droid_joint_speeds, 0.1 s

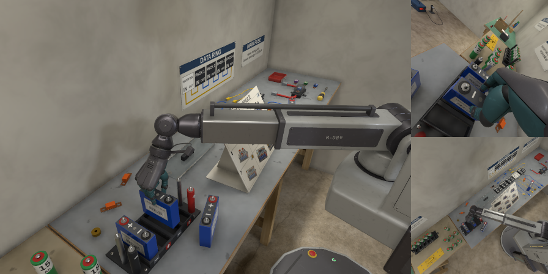R joints -45 91 192 27 -75 -61, 489 562 146, 2 -11 -99, -22 97 -11, 12, tips 15 24 121, 15 68 123, 7 32 70, -8 29 65, -17 31 57. Torso joints 698. Base. Camera -45 864 762, 61 -57 -55, -69 -72 0

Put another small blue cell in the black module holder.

[0.00, -0.08, 0.000, 0.01, 0.07, -0.04, 1.00, 0.000, 0.000, 0.000, 0.000, 0.000, 0.000, 0.000, 0.000, 0.000, 0.000, 0.000, 0.000, 0.000, 0.000, 0.000, 0.000, 0.000, 0.000, 0.00]
